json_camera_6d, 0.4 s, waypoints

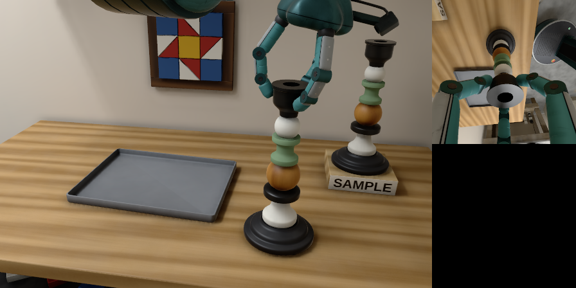R 107 -72 549, -22 90 39, -67 15 -72, 44, tips 0 -30 152, 27 15 152, -26 15 152. Base. Camera 1249, 1 -91 -40
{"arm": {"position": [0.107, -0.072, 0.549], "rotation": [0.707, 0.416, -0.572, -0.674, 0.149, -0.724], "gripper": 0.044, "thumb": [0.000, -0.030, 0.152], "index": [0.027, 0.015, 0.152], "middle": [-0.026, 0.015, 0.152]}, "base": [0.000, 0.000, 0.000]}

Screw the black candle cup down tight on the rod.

{"arm": {"position": [0.107, -0.073, 0.549], "rotation": [0.056, 0.532, -0.845, -0.984, -0.114, -0.136], "gripper": 0.029, "thumb": [0.000, -0.022, 0.149], "index": [0.015, 0.008, 0.147], "middle": [-0.013, 0.008, 0.147]}, "base": [0.000, 0.000, 0.000]}
